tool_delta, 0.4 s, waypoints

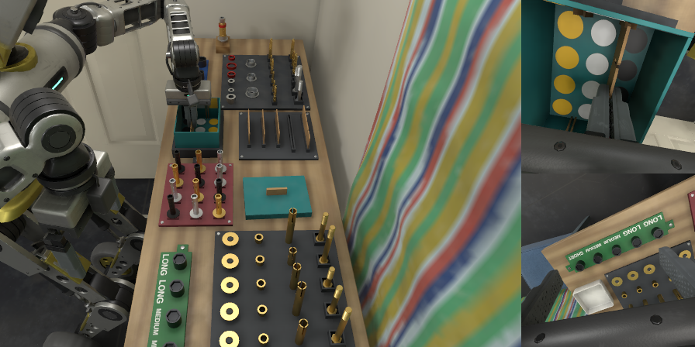R -221 507 352, 0 100 0, 17 0 99, 110. L -160 731 884, 0 100 0, -100 0 -4, 2. Base. Camera 777, 3 72 69, 100 -4 0

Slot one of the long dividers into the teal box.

L500500507500500500498 B500500500
